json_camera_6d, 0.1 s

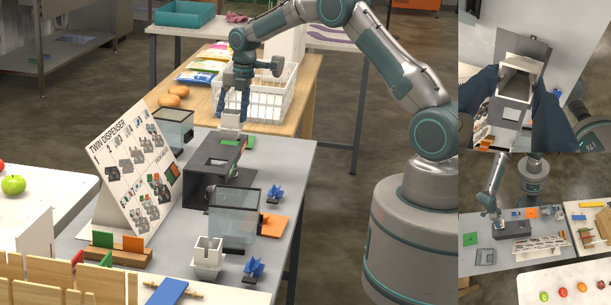R 36 -109 2049, -5 92 38, 98 12 -18, 59. Base. Camera 888, 4 -92 -38
{"arm": {"position": [0.036, -0.109, 2.049], "rotation": [0.213, -0.361, 0.908, 0.976, 0.122, -0.181], "gripper": 0.059}, "base": [0.000, 0.000, 0.000]}

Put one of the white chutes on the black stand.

{"arm": {"position": [0.035, -0.106, 2.051], "rotation": [0.214, -0.368, 0.905, 0.976, 0.122, -0.181], "gripper": 0.049}, "base": [0.000, 0.000, 0.000]}
